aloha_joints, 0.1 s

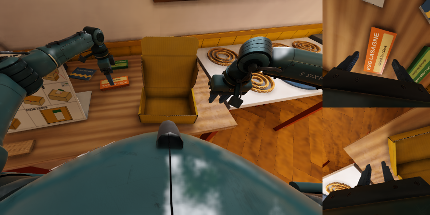R joints 87 55 -88 125 -102 87 -111, 403 -197 132, 18 0 -98, -2 100 0, 30. L joints 78 34 -81 54 80 -87 -51, 599 306 60, -1 0 -100, 94 33 -1, 95. Torso joints 372. Base. Head 3 55. Camera 102 4 489, 58 3 -82, 5 -100 0
[1.356, 0.592, -1.407, 0.938, 1.404, -1.511, -0.895, 0.87, 1.511, 0.961, -1.537, 2.178, -1.774, 1.515, -1.940, 0.27, 0.372, 0.000, 0.000, 0.000, 0.051, 0.953]

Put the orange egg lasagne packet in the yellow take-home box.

[1.336, 0.567, -1.408, 0.892, 1.397, -1.485, -0.915, 0.87, 1.511, 0.960, -1.537, 2.176, -1.774, 1.515, -1.942, 0.27, 0.371, 0.000, 0.000, 0.000, 0.051, 0.952]
